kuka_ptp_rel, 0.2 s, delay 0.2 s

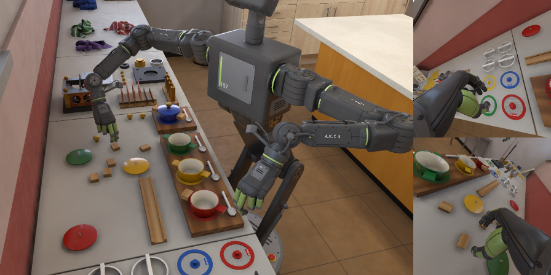R joints 66 79 -91 88 128 -58 -89, 385 -395 83, -1 1 -100, 21 98 1, 57, tips 15 10 125, 24 83 125, 6 83 125, -10 40 66, -21 40 59. L joints 89 91 -92 135 61 -63 51, 384 335 230, 0 0 -100, -100 0 0, 23, tips 15 -28 124, 24 -66 126, 6 -65 125, -10 -40 66, -21 -39 59. Torso joints 457. Base. Camera 978 764 936, -58 -59 -56, -73 68 4

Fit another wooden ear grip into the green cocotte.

R: PTP_REL {A1 -1.08, A2 -0.27, A3 0.69, A4 -0.55, A5 0.12, A6 0.11, A7 -0.94}
L: PTP_REL {A1 -0.07, A2 0.00, A3 -0.07, A4 0.03, A5 -0.14, A6 0.08, A7 0.08}
